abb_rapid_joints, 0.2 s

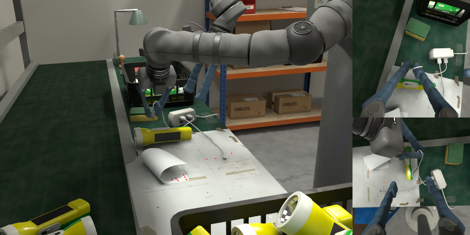R joints 89 1 -104 87 -140 84 59, 559 124 144, 41 8 -91, 18 -98 -1, 85. L joints 61 22 -57 57 -125 88 -82, 686 103 86, 9 -49 -87, -98 -18 0, 10. Camera 739 1154 456, -11 -93 -35, -99 13 -3
T_ROB_R: MoveAbsJ [89.1,0.7,-104.3,87.2,-140.0,84.2,59.3], vmax, fine, tool0;
T_ROB_R: g_MoveTo 85.2;
T_ROB_L: MoveAbsJ [60.7,21.7,-56.5,57.0,-125.4,88.0,-82.1], vmax, fine, tool0;
T_ROB_L: g_MoveTo 9.6;

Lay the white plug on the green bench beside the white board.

T_ROB_R: MoveAbsJ [89.6,0.9,-104.1,88.1,-139.5,85.0,59.3], vmax, fine, tool0;
T_ROB_L: MoveAbsJ [58.5,16.5,-55.1,51.0,-127.5,84.3,-83.3], vmax, fine, tool0;
T_ROB_L: g_MoveTo 0.0;
